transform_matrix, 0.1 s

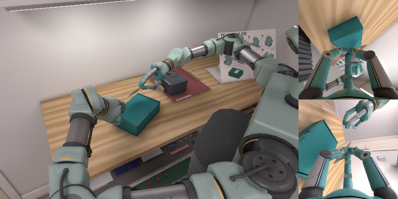R 549 -41 176, 18 95 -24, 72 4 69, 0, tips 0 -10 146, 4 2 146, -7 2 146. L 530 130 140, 16 -65 -74, 97 24 0, 4, tips 0 10 147, 9 -5 147, -9 -5 147. Base. Camera 117 521 650, 45 -65 -62, -81 -59 3
right matrix: -0.672 0.718 0.179 0.549 0.299 0.043 0.953 -0.041 0.677 0.695 -0.244 0.176; gripper: 0.000; thumb: 0.000 -0.010 0.146; index: 0.004 0.002 0.146; middle: -0.007 0.002 0.146
left matrix: -0.182 0.970 0.158 0.530 0.720 0.241 -0.651 0.130 -0.670 -0.004 -0.742 0.140; gripper: 0.004; thumb: 0.000 0.010 0.147; index: 0.009 -0.005 0.147; middle: -0.009 -0.005 0.147
base: 0.000 0.000 0.000

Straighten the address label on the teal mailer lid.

right matrix: -0.673 0.718 0.179 0.549 0.299 0.043 0.953 -0.041 0.677 0.695 -0.244 0.160; thumb: 0.000 -0.004 0.142; index: -0.007 -0.004 0.139; middle: 0.005 -0.003 0.139
left matrix: -0.186 0.978 0.090 0.541 0.729 0.199 -0.655 0.111 -0.659 -0.056 -0.750 0.137
